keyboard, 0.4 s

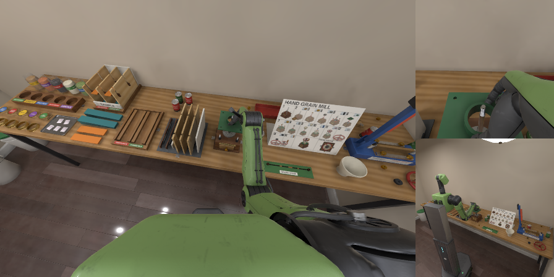R 135 584 488, -39 89 23, 52 1 85, 34, tips 14 13 124, 14 80 125, 6 45 63, -10 43 56. Base. Head 0 58. Camera 803, 0 85 53, 100 0 0

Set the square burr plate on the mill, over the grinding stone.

> f47 x15
